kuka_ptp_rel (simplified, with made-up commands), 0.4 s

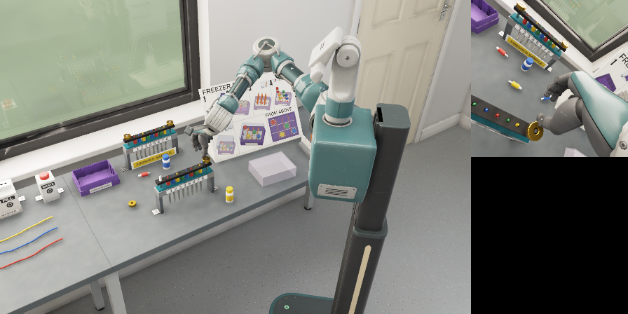R joints 106 49 -119 122 58 -91 124, 494 -206 157, 0 0 -100, 66 -75 0, 33, tips 20 26 124, 24 74 125, 6 74 125, -10 40 66, -21 38 54. Torso joints 702. Base. Camera 156 1113 1163, 13 -79 -61, -99 -17 1

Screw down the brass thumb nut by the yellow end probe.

PTP_REL {A1 -0.45, A2 -0.63, A3 0.55, A4 2.51, A5 0.27, A6 -1.88, A7 2.60}
GRIP(39.5)
SET_base({forward -0.3, left -0.2, turn_left -0.02})
